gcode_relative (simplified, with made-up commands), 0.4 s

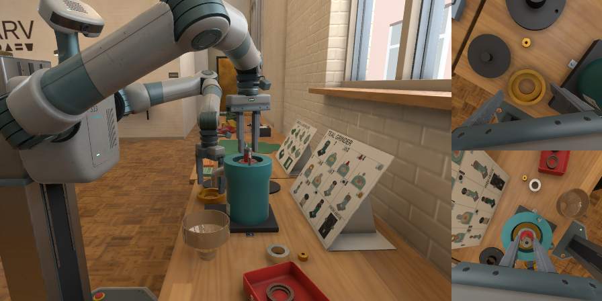R 571 8 248, 0 0 -100, -94 -35 0, 36. L 438 185 55, 0 0 -100, 65 -76 0, 126. Base. Camera 508 -823 449, -1 97 -24, 100 0 -2

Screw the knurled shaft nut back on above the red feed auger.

T1 G91 G1 X-0.3 Y-0.1 Z-0.4 A0.2 B0.0 C47.5 S33.6
